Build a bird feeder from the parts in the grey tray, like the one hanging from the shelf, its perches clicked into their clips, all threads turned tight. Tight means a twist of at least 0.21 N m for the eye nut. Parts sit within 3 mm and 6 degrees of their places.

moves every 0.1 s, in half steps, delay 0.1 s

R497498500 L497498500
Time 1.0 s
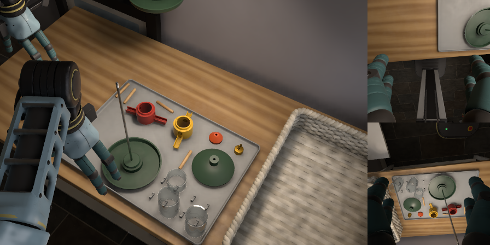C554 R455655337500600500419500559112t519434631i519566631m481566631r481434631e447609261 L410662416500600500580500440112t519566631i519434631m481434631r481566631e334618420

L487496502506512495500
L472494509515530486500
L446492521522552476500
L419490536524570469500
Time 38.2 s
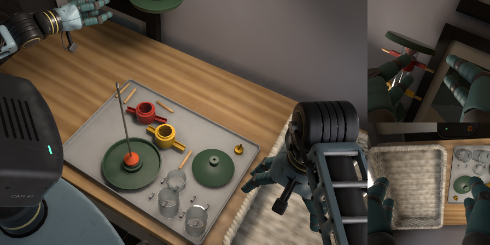C554 R547655320500600500416500554112t519434631i519566631m481566631r481434631e544609244 L443666466569523569432552551050t519533631i519467631m481467631r481533631e346664380

L455566477332444389500e509568473
L454560470346448401500
L455552464361452413500
L458544461373456426500
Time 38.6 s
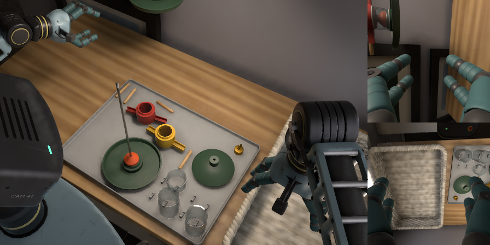C554 R547655320500600500416500553112t519434631i519566631m481566631r481434631e545609244 L435678463570542558487587453050t519533631i519467631m481467631r481533631e347676376

L464534459389464436500
L469526463406470449500
L475518467424476460500
L479512473443482471500
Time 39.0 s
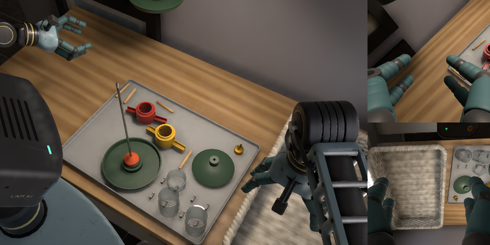C554 R547655320500600500416500553112t519434631i519566631m481566631r481434631e545609244 L429685456577547543531532410050t519533631i519467631m481467631r481533631e348684370

L487506480460490480500
L492502489479494489500
hold
L499500498
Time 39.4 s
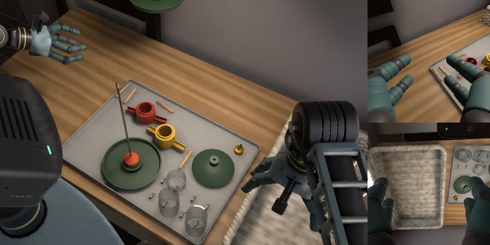C554 R547655320500600500416500553112t519434631i519566631m481566631r481434631e545609244 L426687452580547536541501409050t519533631i519467631m481467631r481533631e348686368

hold
hold
L516496488501520502500t500507500i500493500m500492500r500507500
L535492476500540503500t500509500i500492500m500491500r500509500
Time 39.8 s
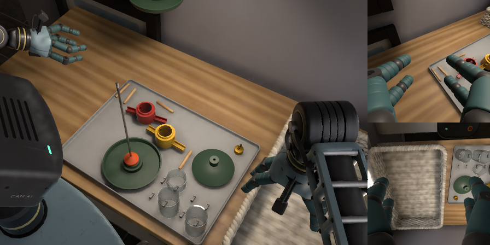C554 R547655320500600500416500553112t519434631i519566631m481566631r481434631e545609244 L426687452581547536541500409050t519533631i519467631m481467631r481533631e348686367

L562488456500556503500
L585486440500564503500
L601492425501566504500
L608502418500566507500
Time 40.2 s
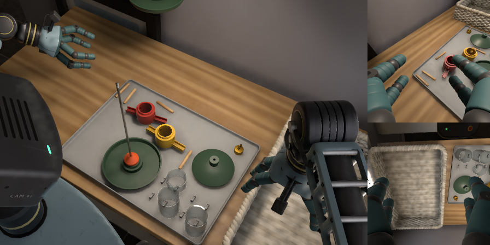C554 R547655320500600500416500554112t519434631i519566631m481566631r481434631e545609244 L437686444587548509510500401066t519541631i519460631m481459631r481541631e352683375

L610516414501564512500
L607526413502564516500
L606538412506564518500
L603544411507562520500
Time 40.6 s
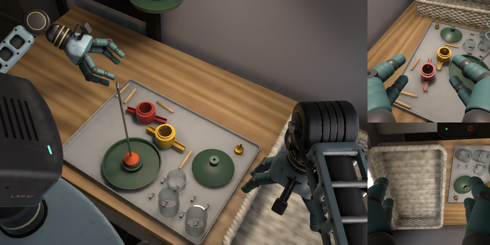C554 R547655320500600500416500553112t519434631i519566631m481566631r481434631e544609244 L456689429580555477472500404066t519542631i519459631m481459631r481541631e363683385

L599550409509560518500
L596554405509558516500
L589558399507556510500
L584558393506554505500
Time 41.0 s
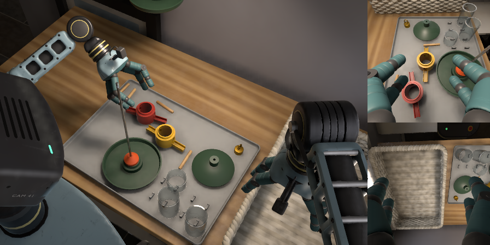C554 R547655320500600500416500554112t519434631i519566631m481566631r481434631e544609244 L473699413561564454440500420066t519542631i519459631m481459631r481541631e380685392

L578558388501552502500
L573558384498550497500
L564560386494548495500
L556560392494546495500
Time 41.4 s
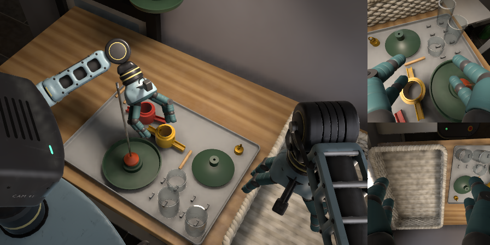C554 R547655320500600500416500554112t519434631i519566631m481566631r481434631e544609243 L486709394544564437418499443066t519542631i519459631m481459631r481541631e396689392

L541554411495538496500
L528546434499526498500
L514530462500514500500
L504514482
